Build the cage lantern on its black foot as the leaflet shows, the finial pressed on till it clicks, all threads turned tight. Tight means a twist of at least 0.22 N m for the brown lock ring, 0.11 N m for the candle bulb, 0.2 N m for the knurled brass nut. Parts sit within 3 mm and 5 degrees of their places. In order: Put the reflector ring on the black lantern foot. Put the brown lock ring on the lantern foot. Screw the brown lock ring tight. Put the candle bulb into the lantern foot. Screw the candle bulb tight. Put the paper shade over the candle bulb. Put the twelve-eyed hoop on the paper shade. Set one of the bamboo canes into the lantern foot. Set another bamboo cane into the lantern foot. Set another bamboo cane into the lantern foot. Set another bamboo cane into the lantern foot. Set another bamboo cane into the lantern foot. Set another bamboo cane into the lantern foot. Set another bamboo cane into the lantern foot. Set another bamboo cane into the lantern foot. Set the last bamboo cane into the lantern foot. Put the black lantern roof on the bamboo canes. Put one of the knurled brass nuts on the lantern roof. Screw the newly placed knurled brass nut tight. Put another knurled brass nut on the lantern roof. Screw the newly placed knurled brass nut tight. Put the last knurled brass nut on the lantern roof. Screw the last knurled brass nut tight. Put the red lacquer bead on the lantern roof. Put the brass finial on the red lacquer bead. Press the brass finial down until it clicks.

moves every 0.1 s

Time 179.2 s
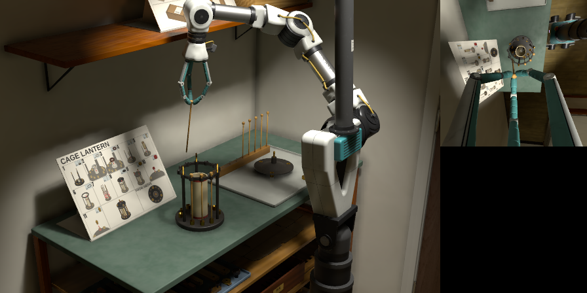C522 R475662741490599504528507404006t500491698i510505699m492505699e562609773

R487535484500500502500
R495531493
R499519497
R500509498
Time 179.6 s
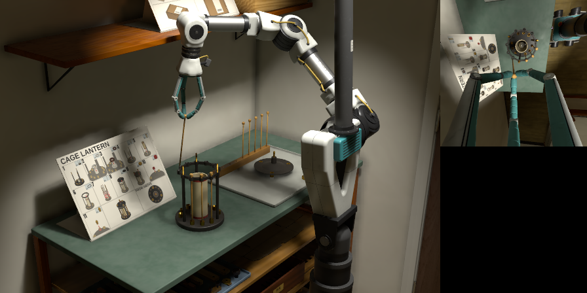C522 R471673737488599504528507404006t500491698i510505699m492505699e559612774

hold
hold
hold
R499504498500500499500
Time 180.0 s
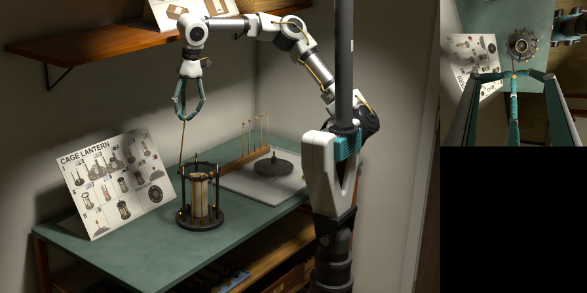C522 R471674737488599504528507404006t500491698i510505699m492505699e559613774

R498508498
R498512498
R498512499
R499509499
